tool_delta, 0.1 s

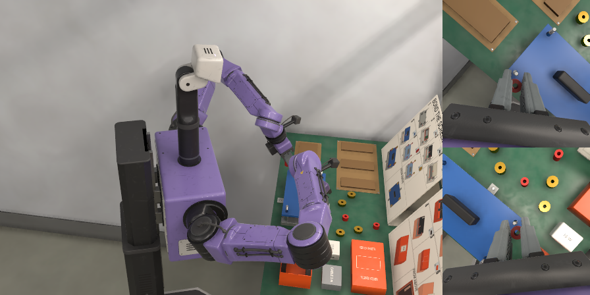R 312 1210 1365, 34 90 27, 63 0 -77, 19. L 237 1221 1591, 40 91 15, 36 0 -93, 18. Base. Camera 1325, 0 59 81, 100 0 0

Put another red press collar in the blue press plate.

R493495507500499502482 L500500500500500500482 B500500500
